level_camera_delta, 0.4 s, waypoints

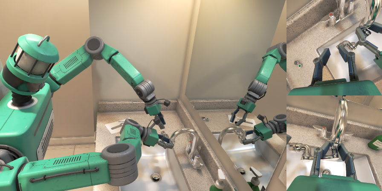R 172 672 832, 90 42 12, 13 0 -99, 24. L 142 642 944, 49 87 -11, -21 0 -98, 27. Base. Camera 1636, 3 45 89, 100 -6 0

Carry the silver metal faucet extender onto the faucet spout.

R500497499500496500476 L500500500500499500500 B501500500
